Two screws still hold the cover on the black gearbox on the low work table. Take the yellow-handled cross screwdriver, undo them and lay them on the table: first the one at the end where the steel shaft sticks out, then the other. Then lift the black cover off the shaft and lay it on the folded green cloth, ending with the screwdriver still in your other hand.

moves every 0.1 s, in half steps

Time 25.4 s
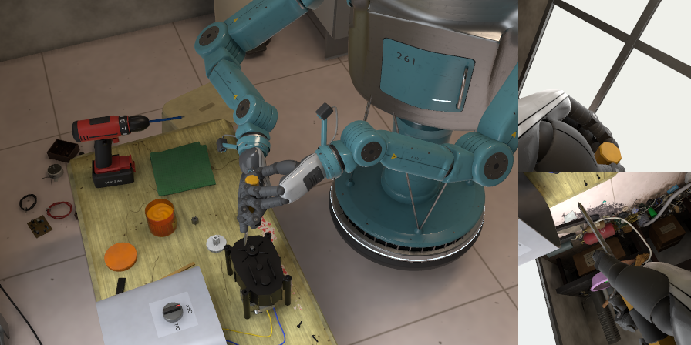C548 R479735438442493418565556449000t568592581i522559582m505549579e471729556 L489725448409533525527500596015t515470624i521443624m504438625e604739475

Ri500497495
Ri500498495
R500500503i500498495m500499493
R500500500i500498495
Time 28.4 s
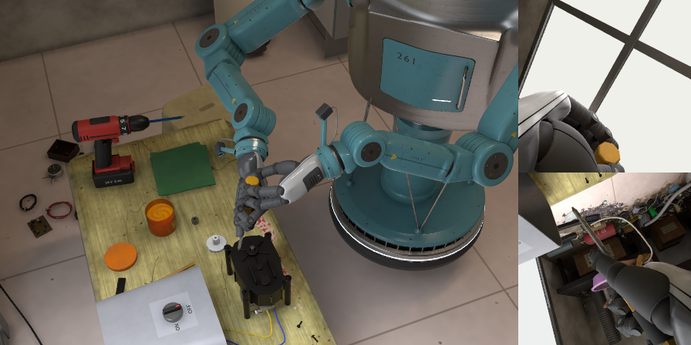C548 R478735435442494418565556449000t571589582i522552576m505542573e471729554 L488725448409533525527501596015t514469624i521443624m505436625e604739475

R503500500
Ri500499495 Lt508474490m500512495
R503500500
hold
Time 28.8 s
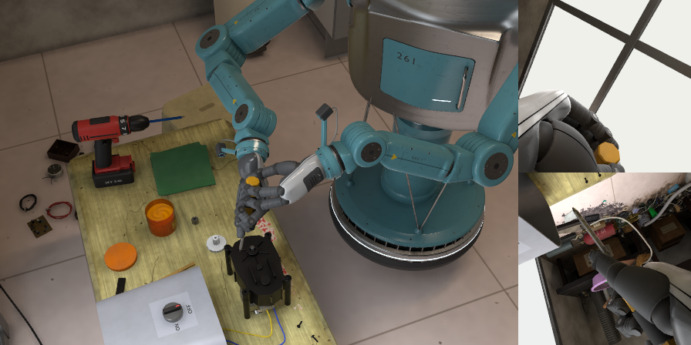C548 R478735435442494418566556449000t571589582i522552575m505542573e471729554 L489725448409533525526501596015t514469624i521443624m505437625e604739475

Ri500499495m500500493
R502500501
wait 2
Lt504486496i499503499m500506498
Rm500500493 Lt499500500i500500501m500501500
Lt500501500i500499500m500499500
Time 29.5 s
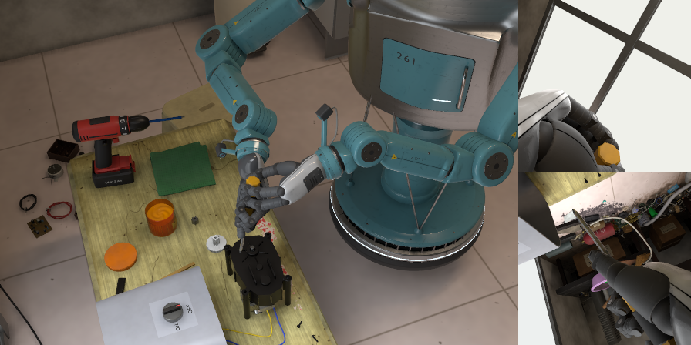C548 R478736435443494418566556449000t571589582i522551575m505542572e471729553 L489725448409533525526500596018t514472624i521443625m505437625e604739475

Ri500499495 Lt500501500i500498500m500498500
Rm500500493 Lt501500500i500497500m500497500
Ri500499495 Lt500500499i500496500m500497500
Rm500500493 Lt501505499i500489500m500492500
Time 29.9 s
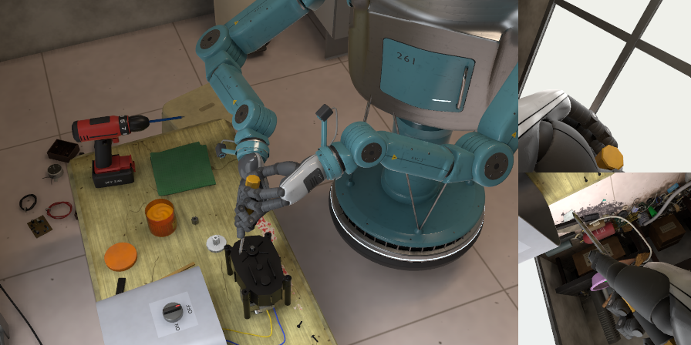C548 R478735435443493418566556449000t571589583i522551574m505541571e471730554 L489725448409533525526500597026t514477624i521439624m505433625e604739475

Ri500499495 Lt501509499i500484501m500488500
Ri500499495m500500493 Lt502509499i500486501m500491500
Ri500499495 Lt501507500
Ri500499495m500500493 Lt501502500i500497500
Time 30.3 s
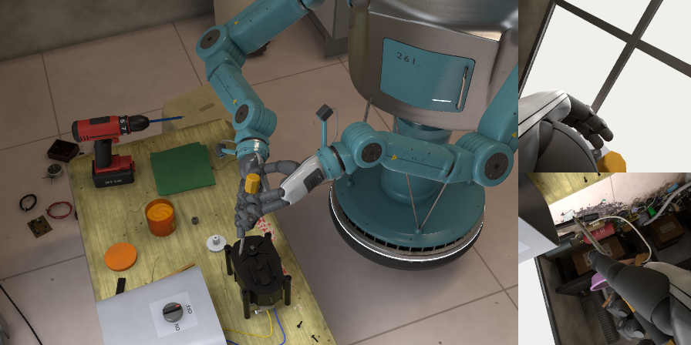C548 R478735435443493418566555449000t571588583i522549574m505539569e471730554 L489725448409533525526500597048t515486624i521424625m505423625e604739475

Ri500499495 Lt500499501i500498500
Rm500501493 Lt500497501
Ri500499494m500501493
hold
Lt500498500
Rm500501493
Lt500497499
hold
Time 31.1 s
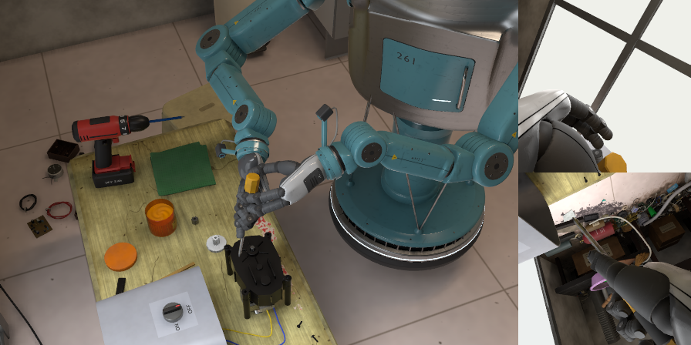C548 R478736435443493418566556449000t571588583i522548573m506538568e471730554 L489725448409533525526500597047t515485625i521423625m505423625e604739475

L514494498t500497500i500502500e516500487
L539486493t500489499i500507499m500503500e540498463
Rm500501493 L556488488494504498500t501480497i500513498m500506499e561490444
L555500483485510496500t502473494i499515497m500508498e566486443
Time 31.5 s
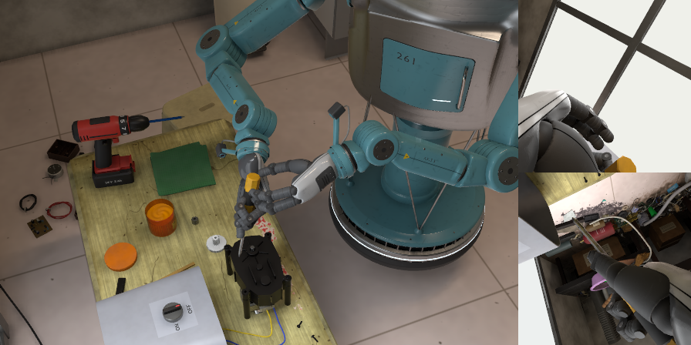C548 R478735435443493418566556449000t572588583i522548572m506538568e471730554 L496723447409534525527501596034t515477624i521429625m505426625e611739468

R495500506501504498500 L542514483477516494500t500504501i500496501m500500501e560484454
R489498514504512495500i500500494m500501493 L528526484472518493500e550482461
R484498520503518493500 L520532485469520491500e540476463
R484500523503520493500 L517534485469522491500
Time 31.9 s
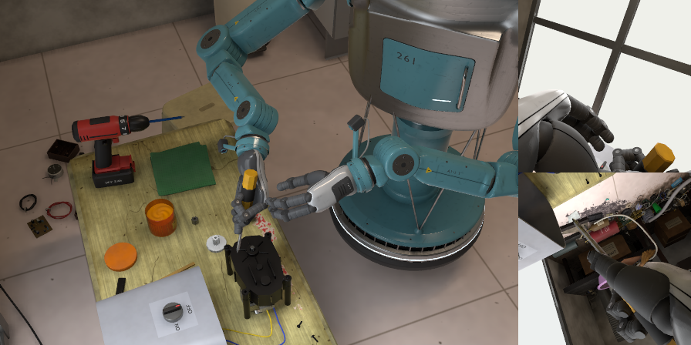C548 R476735438437496423564555446000t572588583i522548572m506538567e472731555 L503728443415544528539518590037t515478624i521426625m505426626e622735460

R484498523505522494500i500500494m499501493 L517534485469522491500
R484500523505522494500 L517534485469520491500
R482500522503522493500 L516534487469520491500
R481500523505522491500i500500494m500501493 L516534487466522491500
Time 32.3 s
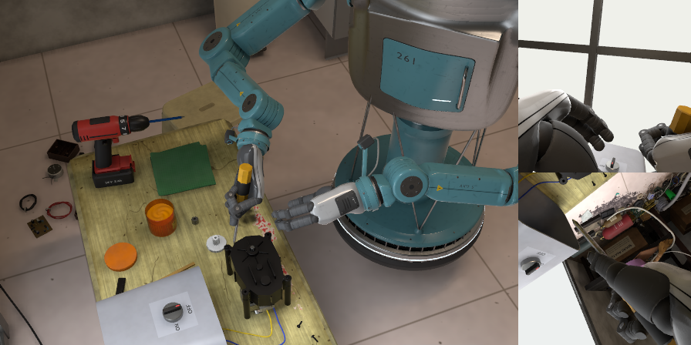C548 R472736443425502433557553438000t572588584i522547572m505537567e473733555 L506736441423556529554534577040t515480625i521426626m505426626e628728453

R483498525505520491500 L513534487466522491500
R484500526505520494500 L509534489469520491500
R483500525505522494500m500502492 L501536493469520491500
R483500525505522494500i500500494 L491538498469520491500
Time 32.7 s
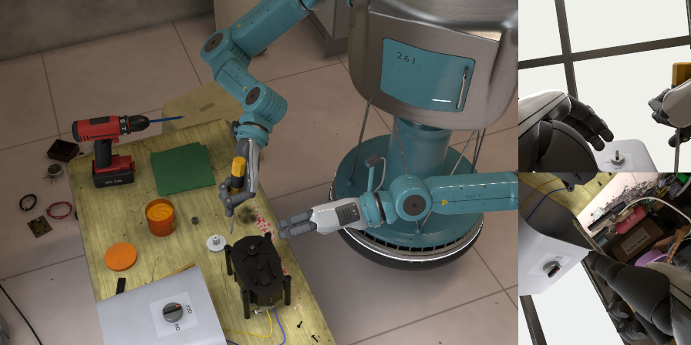C548 R468736449416508446550553431000t572588584i522547572m506537567e474734555 L508744438431568525567547558040t515480625i521426626m505426626e629718448

R481500526505522491500 L484538500469520491500
R481500526505520491500 L482538501469520491500
R484500526503520493500 L483538499469520491500
R483500527505522494500 L483538502469520491500
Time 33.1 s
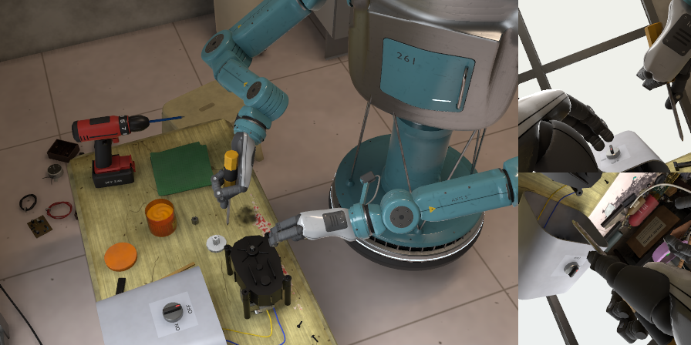C548 R464736455410515459542552426000t572587584i522547571m506537567e474734555 L505753438439577518577553535040t515480625i521426626m505426626e621708447

R483500527505522494500 L483538502468520489500
R483500527503520493500 L483538502468520489500
R483500527505520491500 L483538502468520492500
R483500527506522492500 L483538502468520492500
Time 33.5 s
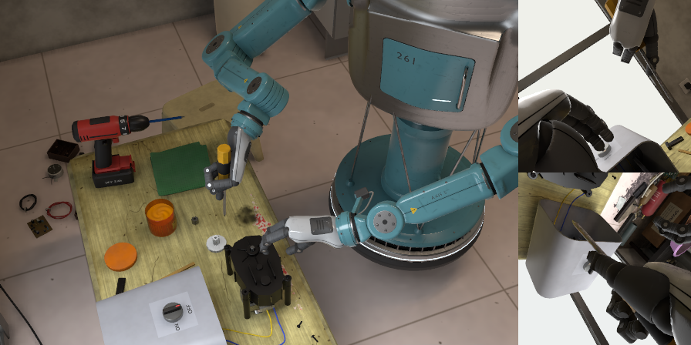C548 R460736462406521474533553422000t572587584i522547571m506537567e475734554 L502761438447584507584553510040t515480625i521426626m505426626e611703449

R488500521504518495500 L486530502475516493500
R493500512 L493514502488508496500
hold
hold
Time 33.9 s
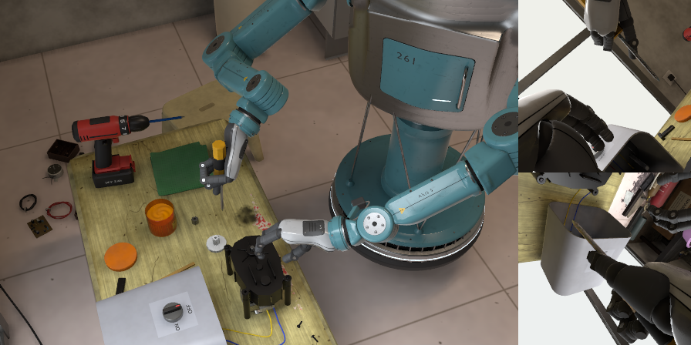C548 R458737465404523482528554420000t572587584i522547571m506537567e475734554 L500765438450587501587550498040t515480625i521426626m505426626e606703452

hold
R501506498 L500506500e501510498
R500520497501500498500e498518496 L500520500e505526491
R500538497e495536493 L500540500501500498500e507544482
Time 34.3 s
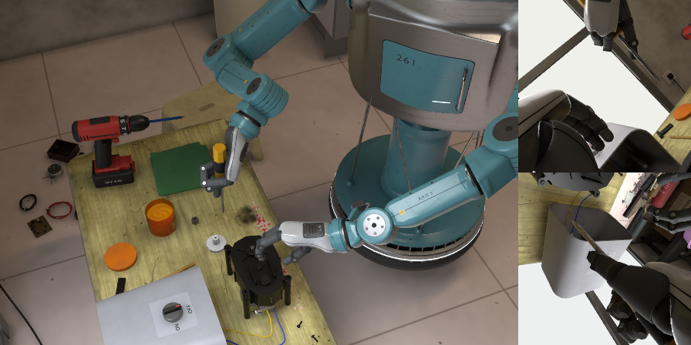C548 R458740465405524482529554421000t572587584i522547571m506537567e475736553 L500768438450587501587550498040t515480625i521426626m505426626e606705451

R498550499e494548495 L498552499e508556478
R498556499e494552498 L500558497e508560478
R500552500500500500500e494550498 L500552500e508556478
R500542500e492546494 L500542500e509550476
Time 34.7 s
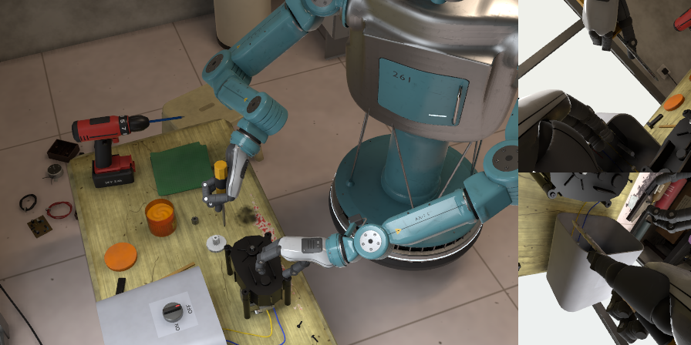C548 R458751465405524482529554421000t572587584i522547571m506537567e473747553 L500780438451587502587549499040t515480625i521426626m505426626e607718447

R500536500e492544494 L501534498e510546475
R500536500e492544494 L500536500e509546476
R499536502e492544494 L500536500e509546476
R500528503e489542491 L500528500e510542475
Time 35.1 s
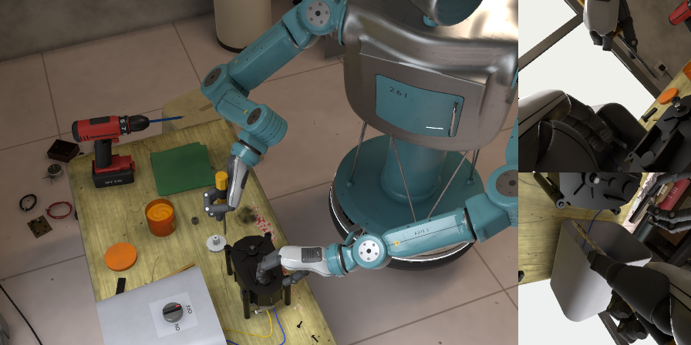C548 R458759465405524482529554421000t572587584i522547571m506537567e472756552 L500788438451587502587549499040t515480625i521426626m505426626e609728442

R502510501499500502500e490530490 L500510500499500502500e510528478
hold
hold
hold
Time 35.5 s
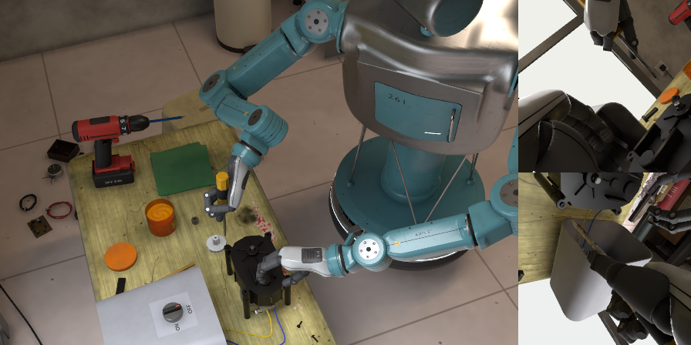C548 R458759465404523482528554421000t572587584i522547571m506537567e470760550 L500788438450587501587550498040t515480625i521426626m505426626e611731439

R500504500
Lt500498500i500501500m500502500
R500502503500508497500 L490504500501496496500t500493500i500507500m500507500
R499508507500520497500 L473512501500490490500t500487500i500512500m500513500
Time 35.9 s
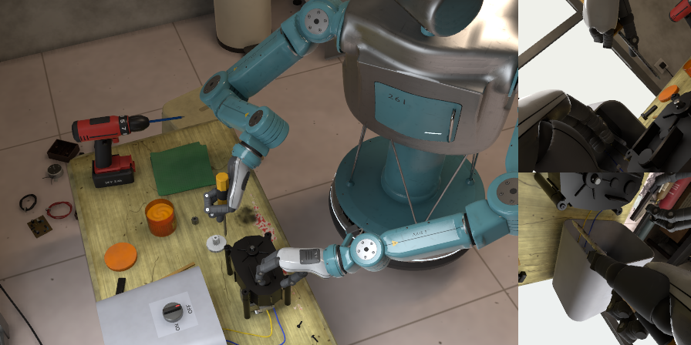C548 R458760466404524486525553419000t572587584i522547571m506537567e471760550 L499789437452588501588548500032t515477625i521429626m505430626e610731439

R500510510500528497500 L462516503501486486500t500491500i500510500m500508500
R501510511501532498500 L459516500500484484500t501492498i500505499m500503499
R501510511501532498500 L462516500498486486500t500499500i500503500m500503500
R501510511500530497500 L466518501500488487500t500496499i500503499m500503499
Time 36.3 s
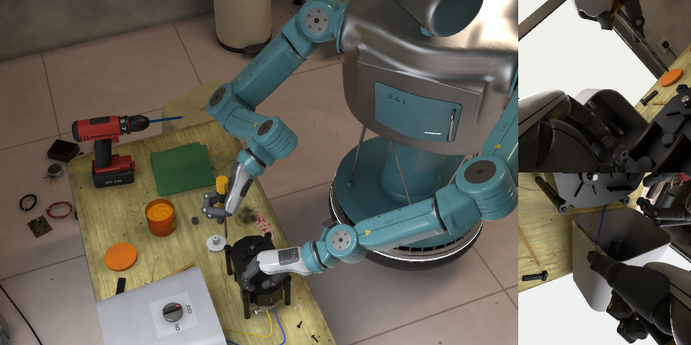C548 R458762469404525508507554416000t572587584i522547571m506537567e475763543 L491793438462592496592538510016t516468624i521437625m505437626e597726445

R501508511500530497500 L476516501501490493500t501488496i500509497m500506498
R504508511500532497500i500500494 L489514501500494497500t500499500i500501500m500501500
R504510511500532500500 L498514499500498497500t500493498i500505499m500503499
R504510511500530500500e535520469 L500514500t499506502i500496502m500498501
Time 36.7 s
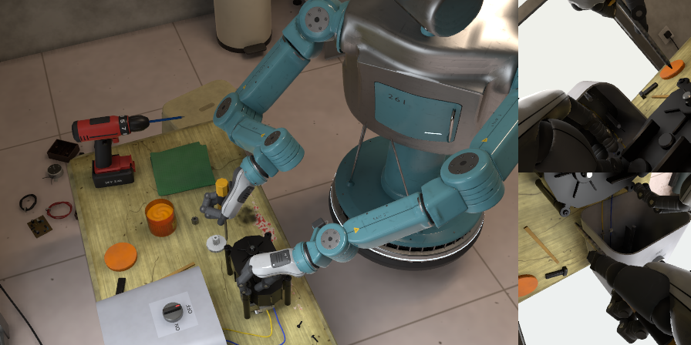C548 R458764472408526529488553416000t572587584i522547571m506537566e479765536 L488796437465593495593536513005t516462623i521443624m505441625e591725449

R505510509498530499500e565540467 L499512502t500497499i500502499m500502499
R507512511501532498500e583548467 L500514500t499506502i500497501m500498501e503522503
R506516512501532498500e580538467 L500514500t499507503e504522501
R507516511500530500500e569526468 Lt499510503i500497501e502514501
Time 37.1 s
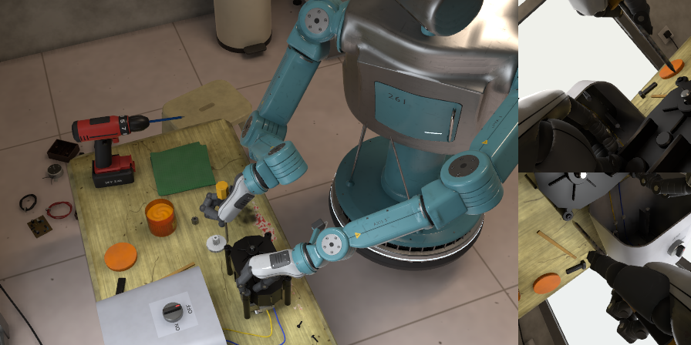C548 R460767476418528550470553421000t572587584i522547571m506537566e494773529 L488797438464593496592536513005t516460622i521440625m505439625e591728450

R505512507502522501500e548514479 L500514500t499512503
R503506503502510501500e522506489 Lt499514503
Lt499515504
Lt499516504
